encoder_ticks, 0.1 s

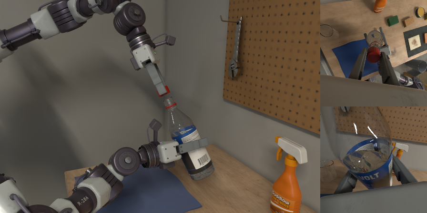R joints 33 37 -58 102 40 -30 -168, 694 -203 199, 100 6 6, 3 -93 37, 71. L joints 114 -5 -91 63 -72 11 134, 614 -145 340, 33 -34 -88, -51 -85 13, 33. Torso joints 799. Camera 304 -829 517, 38 88 -28, 92 -40 0
2421,2465,1388,3204,2504,1707,133,71,3346,1993,1015,2763,1228,2169,3577,33,799

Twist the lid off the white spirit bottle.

2425,2456,1388,3200,2505,1694,126,67,3377,2064,994,2884,1233,2191,3629,0,799
